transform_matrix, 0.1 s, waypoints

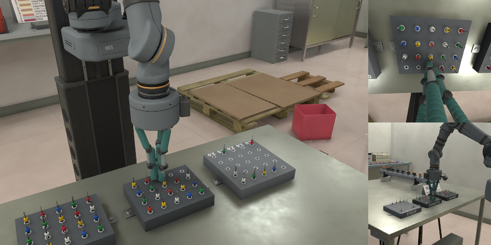R 560 -107 42, 0 0 -100, 61 -79 0, 6. Camera 1087 -406 484, -73 51 -46, 58 81 -1
matrix: 0.791 0.612 -0.003 0.560 0.612 -0.791 0.002 -0.107 -0.002 -0.004 -1.000 0.042; gripper: 0.006

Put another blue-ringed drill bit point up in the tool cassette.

matrix: 0.789 0.614 -0.007 0.561 0.614 -0.789 0.006 -0.107 -0.002 -0.009 -1.000 0.042; gripper: 0.016
